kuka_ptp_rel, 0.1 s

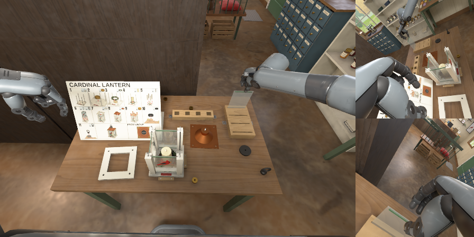R joints 70 55 -94 67 70 -30 45, 748 -323 1046, 0 0 -100, 100 0 0, 24, tips 17 27 124, 25 67 125, 6 67 125, -13 40 67. L joints 118 132 -123 118 -54 66 119, 386 332 1271, 0 0 -100, -50 86 0, 20, tips 17 -21 123, 26 -72 124, 6 -43 75, -13 -40 67. Torso joints 854. Base. Head 1 53. Camera 124 2 1600, 60 1 -80, 2 -100 0

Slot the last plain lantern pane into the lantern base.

R: PTP_REL {A1 -0.86, A2 -1.14, A3 0.08, A4 -1.63, A5 0.29, A6 0.84, A7 -0.82}
R: GRIP(18.3)
R: SET_thumb({thumb_x 0.0, thumb_y 2.6, thumb_z 0.0})
R: SET_index({index_x 0.1, index_y -2.5, index_z 0.0})
R: SET_middle({middle_x 0.0, middle_y -2.5, middle_z 0.0})
L: PTP_REL {A1 0.00, A2 -0.06, A3 -0.04, A4 -0.05, A5 0.02, A6 -0.03, A7 -0.02}
